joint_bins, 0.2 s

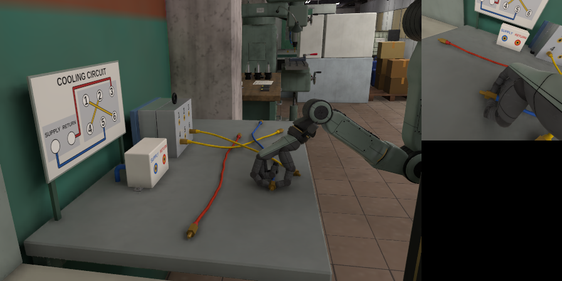R joints -73 -7 133 8 -86 21, 134 422 838, -31 14 -94, 48 88 -3, 5, tips 22 37 129, 25 70 129, 8 52 82, -13 49 73. Torso joints 581. Base. Camera -711 792 1277, 93 -21 -30, -23 -97 -3

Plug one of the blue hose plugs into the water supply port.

128 133 132 127 120 130 0 128 128 128 128 128 128 128 128 127 128 128 127 128 128 128 128
